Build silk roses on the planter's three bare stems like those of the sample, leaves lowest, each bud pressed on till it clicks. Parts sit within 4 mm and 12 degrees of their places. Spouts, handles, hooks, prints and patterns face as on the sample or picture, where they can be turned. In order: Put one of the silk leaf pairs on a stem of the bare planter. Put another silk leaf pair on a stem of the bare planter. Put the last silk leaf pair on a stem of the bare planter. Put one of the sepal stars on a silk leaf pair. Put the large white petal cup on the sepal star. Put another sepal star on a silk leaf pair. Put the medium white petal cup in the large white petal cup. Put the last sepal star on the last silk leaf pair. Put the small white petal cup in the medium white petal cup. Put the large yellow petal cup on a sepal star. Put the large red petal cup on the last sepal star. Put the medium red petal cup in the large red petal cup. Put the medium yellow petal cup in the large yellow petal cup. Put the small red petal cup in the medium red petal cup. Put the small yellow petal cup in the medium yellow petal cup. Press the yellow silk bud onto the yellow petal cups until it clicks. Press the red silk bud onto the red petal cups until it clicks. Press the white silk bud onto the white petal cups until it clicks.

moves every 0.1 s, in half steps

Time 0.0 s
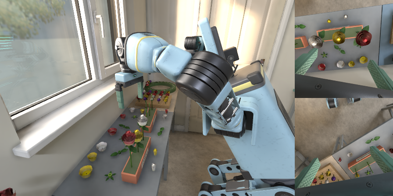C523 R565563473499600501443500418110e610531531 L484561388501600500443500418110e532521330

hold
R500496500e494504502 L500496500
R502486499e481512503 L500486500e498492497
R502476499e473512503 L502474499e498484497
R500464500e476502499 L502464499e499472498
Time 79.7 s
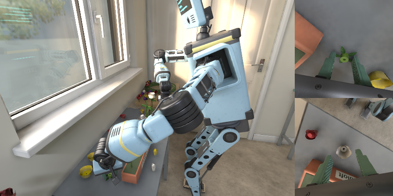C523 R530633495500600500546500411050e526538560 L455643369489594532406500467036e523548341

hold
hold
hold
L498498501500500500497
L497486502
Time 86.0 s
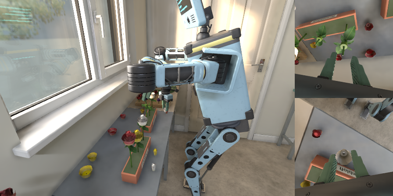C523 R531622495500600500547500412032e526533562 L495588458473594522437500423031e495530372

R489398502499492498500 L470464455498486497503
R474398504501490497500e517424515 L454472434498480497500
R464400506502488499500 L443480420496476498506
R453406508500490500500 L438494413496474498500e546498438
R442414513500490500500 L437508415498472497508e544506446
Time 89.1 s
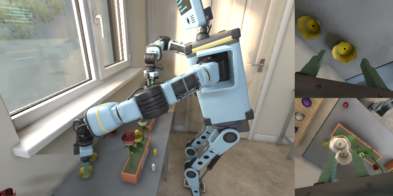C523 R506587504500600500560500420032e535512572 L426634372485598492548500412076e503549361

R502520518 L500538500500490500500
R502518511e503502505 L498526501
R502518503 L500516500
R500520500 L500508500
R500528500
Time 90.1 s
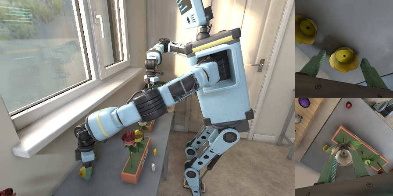C523 R507597506500600500559500420032e534516573 L426641372485598491552500414076e502552364

R500500500500500500514 L499500498500500500475
hold
hold
hold
R501486502500502500500 L502494503
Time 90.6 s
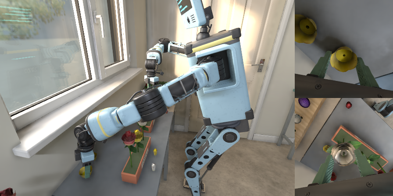C523 R507596506500600500559500420046e534516573 L426641372485598491552500414053e502552364

R502462506498504501500 L503482505
R509438518496510505506 L511466517
R520422535495520508500e549450545 L523458540
R529414550495528510508 L532452562
R534416561495530510500 L540450574
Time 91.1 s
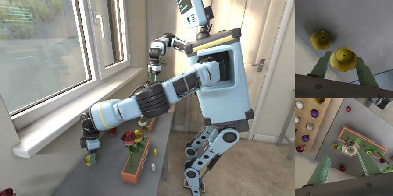C523 R512577515493600497545500411060e545506583 L432631382485598491552500414053e504546359

R537424566495530510500 L542450582
R538426568495528510500 L542446585
R535436563496524509500 L543446587e496474500
R526452550497516507500 L543450587502502499500e490474506
R516472530499510503503e543492520 L543452587502504499500
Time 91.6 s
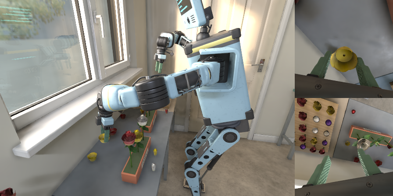C523 R521561531483598495525499403060e568503599 L444617406485598491551500414053e504540358

L543454587
R500498500 L542454589500502500500
L544458588500504500500
L545456590502504499500
L546458589501504497500e472480546
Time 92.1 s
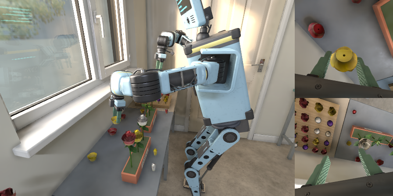C523 R521560531484599496524500403063e570501599 L456604429485598492548500412053e498536365

R500500500 L549462590e471478551
L551464588500504500500e474482552
L557468587e474486556
L560470585502502499500e476486560
L565476584502504499500e477488564
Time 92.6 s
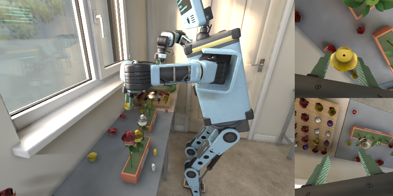C523 R521560531484599496524500403063e570501599 L471595453485598492546500411053e491531380

L568478582
L572484580500502500500
L571488578500502500500
L571496578
L567504576501502497500e493500587
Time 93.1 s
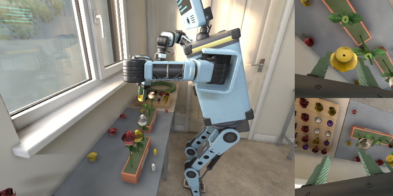C523 R521560531484599496524500403063e570501599 L491592474484598492544500410053e487530401

R500500500 L554508567e499500577
L536510550
L521510529
L509506511
L501500502
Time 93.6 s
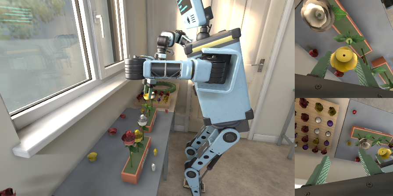C523 R521560531484599496524500403063e570501599 L498594484485599492543500410053e487531414

hold
hold
L510512496
L518524491
L515528490
L508524495
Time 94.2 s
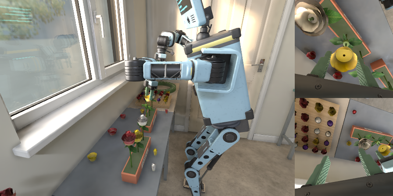C523 R521560531484599496524500403063e570501599 L500598483485599492543500410053e486533414

L505522497
L500522500
L500528500
L500532500
L500530500
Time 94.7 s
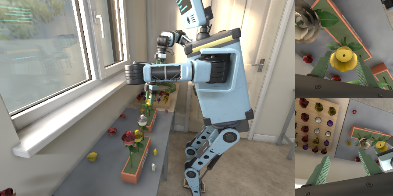C523 R521560531484599496524500403063e570501599 L501605482485599492543500410053e487538414

L500522500
L500512500
hold
hold
L500500500500500500515
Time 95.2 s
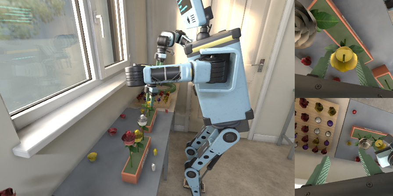C523 R521560531484599496524500403063e570501599 L501608482485599492543500410053e487540414

hold
hold
hold
R497502499 L500498500
R484516493 L500482500e498482501
R468534487501502502500 L497466499
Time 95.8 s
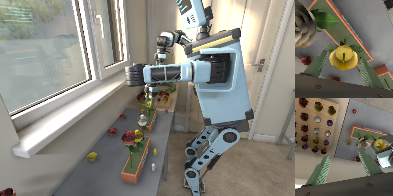C523 R520562531483599496524500403063e568501598 L501607482485599492543500410068e487538415

R446556482499506503500 L485462498501506502500
R431570477499508506500 L470462493499512503500
R422576478499510506500 L443462484499518503500
R419576480499512506500e436530462 L420464475498524504503
R420574482500514507500e439532460 L409482465498530504500
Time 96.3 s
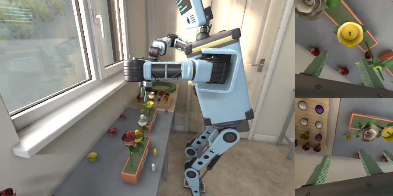C523 R501579526480598497516500401063e552509591 L489597479482598494531500405068e486532407

R419574480500514507500e440538457 L405498458497532507504
R419576476500514507500e439544451 L409520453498534508500
R419570473500514507500e444540448 L415530454498534508500
R425570467500514507500e446546444 L424546454500534507500
R425572460498514508500e448548436 L428554453500534507504
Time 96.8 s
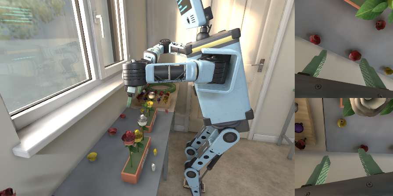C523 R480599519474597500503500400063e536520577 L466602467475597500500500400072e488533393

R427574456500514507500 L435562453500534507500
R431572454501514509500 L439564456501534509500
R434576452500514507500 L445572454502534506500
R434572452500512507500 L446572456502532506500
R435570453500510507500 L449570461502528506500e509528480
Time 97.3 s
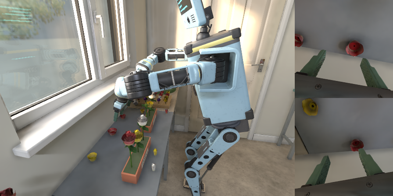C523 R461619506469595503490500400063e525536557 L449621455471595510469500405076e491542382

R439568456502510506500 L451566467502524506500e505526490
R451556467500508504500 L459552476502518506500e503524498
R466536479 L474536485502512503500
R483514492499502503500 L488516496
R496506498
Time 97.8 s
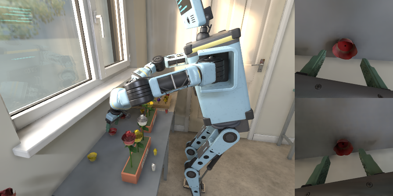C523 R450632499467594505485500401063e522548540 L440633449469594516455500411076e492548381

R498500501
hold
hold
hold
L500520500500492500500
L500540500500486500500
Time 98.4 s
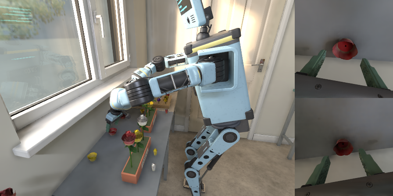C523 R450632499466594505485500401063e522548540 L440634450469594515457500410076e492549382

L500540500
L498524501500496500500
L498514501
L500508500
hold
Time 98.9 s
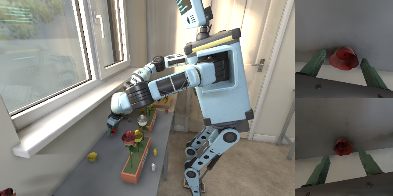C523 R450632499466594505485500401063e522548540 L440641450468594513462500408076e492553385

hold
L500500500500500500475
hold
hold
hold
